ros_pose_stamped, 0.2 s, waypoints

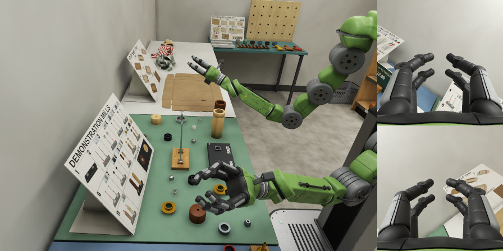R 699 -435 1082, 83 -42 37, -20 -84 -50, 23, tips 18 -19 147, 18 20 147, -18 20 147, -18 -19 147. L 704 427 1078, 85 39 35, 19 -85 49, 23, tips 18 19 146, 18 -20 146, -18 -20 146, -18 19 146. Base. Camera 764 823 1480, -4 -85 -52, -100 2 5
right_pose: {position: {x: 0.6993, y: -0.4352, z: 1.0824}, orientation: {x: -0.489, y: 0.277, z: -0.826, w: 0.040}}
right_gripper: {position: 0.0230}
right_thumb: {thumb_x: 0.0184, thumb_y: -0.0194, thumb_z: 0.1468}
right_index: {index_x: 0.0184, index_y: 0.0196, index_z: 0.1466}
right_middle: {middle_x: -0.0184, middle_y: 0.0196, middle_z: 0.1466}
right_ring: {ring_x: -0.0184, ring_y: -0.0194, ring_z: 0.1466}
left_pose: {position: {x: 0.7040, y: 0.4268, z: 1.0780}, orientation: {x: 0.503, y: 0.267, z: 0.821, w: 0.048}}
left_gripper: {position: 0.0228}
left_thumb: {thumb_x: 0.0184, thumb_y: 0.0193, thumb_z: 0.1465}
left_index: {index_x: 0.0184, index_y: -0.0196, index_z: 0.1463}
left_middle: {middle_x: -0.0184, middle_y: -0.0196, middle_z: 0.1463}
left_ring: {ring_x: -0.0184, ring_y: 0.0191, ring_z: 0.1462}
base: {forward: 0.0000, left: 0.0000, turn_left: 0.000}

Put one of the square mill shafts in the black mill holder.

right_pose: {position: {x: 0.7068, y: -0.3981, z: 1.0964}, orientation: {x: -0.492, y: 0.205, z: -0.842, w: 0.083}}
right_gripper: {position: 0.0229}
right_thumb: {thumb_x: 0.0184, thumb_y: -0.0193, thumb_z: 0.1470}
right_index: {index_x: 0.0184, index_y: 0.0199, index_z: 0.1467}
right_middle: {middle_x: -0.0184, middle_y: 0.0199, middle_z: 0.1467}
right_ring: {ring_x: -0.0184, ring_y: -0.0196, ring_z: 0.1467}
left_pose: {position: {x: 0.7143, y: 0.3861, z: 1.0871}, orientation: {x: 0.516, y: 0.194, z: 0.828, w: 0.097}}
left_gripper: {position: 0.0227}
left_index: {index_x: 0.0184, index_y: -0.0191, index_z: 0.1462}
left_middle: {middle_x: -0.0184, middle_y: -0.0191, middle_z: 0.1462}
left_ring: {ring_x: -0.0184, ring_y: 0.0192, ring_z: 0.1461}
base: {forward: 0.0002, left: -0.0001, turn_left: 0.000}
